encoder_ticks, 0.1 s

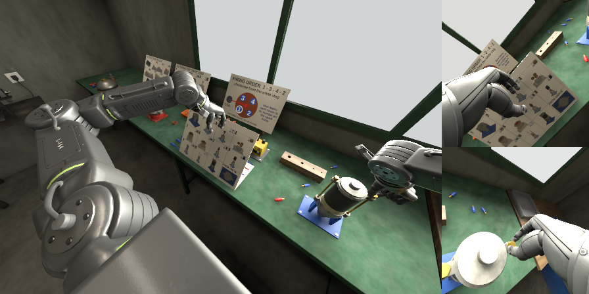R joints 114 24 -129 94 77 -77 121, 580 -170 244, -1 2 -100, 63 -77 -2, 1, tips 13 29 104, 13 50 106, 6 37 55, -8 33 49, -18 33 44. L joints 110 90 -101 122 80 -63 25, 454 358 317, 0 0 -100, -98 17 0, 33, tips 12 -16 105, 20 -62 105, 5 -63 106, -8 -34 55, -18 -33 50. Torso joints 751. Base. Camera 117 54 664, 55 45 -71, 64 -77 0
3343,2320,585,3123,2923,1171,3426,1,13,29,104,13,50,106,6,37,55,-8,33,49,-18,33,44,3298,3071,899,3439,2956,1327,2335,33,12,-16,105,20,-62,105,5,-63,106,-8,-34,55,-18,-33,50,751,0,0,2048

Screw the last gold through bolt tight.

3361,2249,538,3060,3030,1131,3523,0,14,40,100,15,35,100,5,37,54,-8,34,48,-18,34,43,3299,3072,900,3442,2956,1326,2337,34,12,-16,105,20,-62,105,5,-63,106,-8,-34,55,-18,-33,50,750,0,0,2048
